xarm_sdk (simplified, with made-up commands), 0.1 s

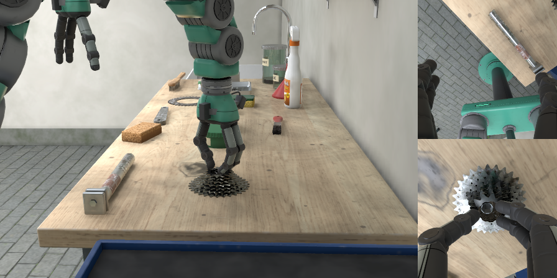R 643 -228 47, 0 0 -100, -4 -100 0, 21, tips 0 -19 146, 12 19 146, -12 19 147. L 531 49 253, 0 0 -100, -22 -98 0, 126, tips 0 75 145, 12 -74 147, -12 -74 147. Camera -90 -794 379, 75 60 -29, 62 -78 -2
right.set_servo_cartesian([642.6, -228.3, 47.5, -179.9, 0.0, -2.0])
right.set_gripper_position(139)
right.move_thumb(0.0, -18.7, 145.5)
right.move_index(11.5, 18.5, 146.2)
right.move_middle(-11.5, 19.3, 146.6)
left.set_servo_cartesian([531.0, 48.7, 253.5, -180.0, 0.1, -12.7])
left.set_gripper_position(850)
left.move_thumb(0.0, 75.2, 145.4)
left.move_index(11.5, -74.1, 146.5)
left.move_middle(-11.5, -74.1, 146.5)

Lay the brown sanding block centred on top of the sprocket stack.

right.set_servo_cartesian([642.6, -228.3, 47.4, -179.9, 0.0, -2.0])
right.set_gripper_position(158)
right.move_thumb(0.0, -20.8, 145.5)
right.move_index(11.5, 19.5, 146.2)
right.move_middle(-11.5, 21.3, 146.6)
left.set_servo_cartesian([531.0, 49.0, 253.5, -180.0, 0.1, -12.7])
